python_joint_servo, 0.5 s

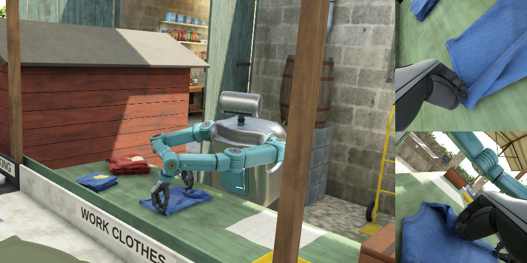R joints 72 55 -69 123 107 -35 -40, 427 -47 54, 3 48 -88, 6 87 48, 0, tips 16 47 121, 19 54 125, 4 53 124. L joints 102 -1 -84 33 94 -78 -42, 658 47 28, -9 34 -94, -26 90 35, 0, tips 15 -48 120, 21 -57 125, 4 -54 124. Torso joints 167. Base. Camera 1714 1291 718, -69 -70 -20, -72 69 6
right.servo_j([1.260, 0.958, -1.210, 2.147, 1.866, -0.617, -0.704])
right.gripper.move(0.000)
right.move_thumb(0.016, 0.047, 0.121)
right.move_index(0.019, 0.054, 0.125)
right.move_middle(0.004, 0.053, 0.124)
left.servo_j([1.780, -0.012, -1.464, 0.570, 1.640, -1.359, -0.731])
left.gripper.move(0.000)
left.move_thumb(0.015, -0.048, 0.120)
left.move_index(0.021, -0.057, 0.125)
left.move_middle(0.004, -0.054, 0.124)
torso.move(0.167)
base.move(0.000, 0.000, 0.000)

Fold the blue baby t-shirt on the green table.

right.servo_j([1.314, 0.862, -1.233, 2.074, 1.793, -0.629, -0.611])
right.move_thumb(0.019, 0.064, 0.113)
right.move_index(0.020, 0.038, 0.117)
right.move_middle(0.004, 0.046, 0.121)
left.servo_j([1.780, 0.009, -1.463, 0.603, 1.637, -1.361, -0.719])
left.move_thumb(0.018, -0.063, 0.113)
left.move_index(0.020, -0.041, 0.118)
left.move_middle(0.005, -0.048, 0.121)
